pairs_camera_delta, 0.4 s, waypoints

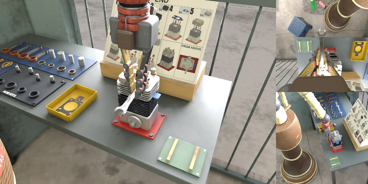R -6 -12 528, 1 78 62, -91 -25 33, 12. Camera 542, -1 -78 -62

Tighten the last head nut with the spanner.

position x=+4 y=+0 z=-1 rotation rx=+0.4 ry=-4.1 rz=-2.6 grip=-12
